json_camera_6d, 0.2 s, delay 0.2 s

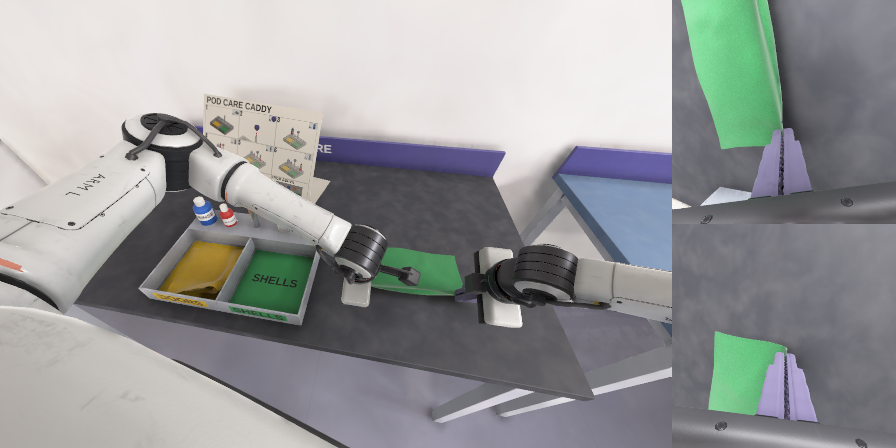R 290 165 558, 6 39 92, -14 92 -38, 2. L 50 140 583, 5 39 92, -15 91 -38, 2. Base. Head 22 46. Camera 538, 0 -69 -72
{"right": {"position": [0.290, 0.165, 0.558], "rotation": [0.988, 0.109, -0.108, -0.142, 0.915, -0.377], "gripper": 0.002}, "left": {"position": [0.050, 0.140, 0.583], "rotation": [0.988, 0.113, -0.107, -0.146, 0.913, -0.381], "gripper": 0.002}, "base": [0.000, 0.000, 0.000], "head": [0.383, 0.803]}

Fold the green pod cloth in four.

{"right": {"position": [0.290, 0.165, 0.558], "rotation": [0.988, 0.113, -0.103, -0.145, 0.911, -0.387], "gripper": 0.000}, "left": {"position": [0.050, 0.140, 0.583], "rotation": [0.988, 0.112, -0.107, -0.145, 0.912, -0.383], "gripper": 0.000}, "base": [0.000, 0.000, 0.000], "head": [0.382, 0.804]}
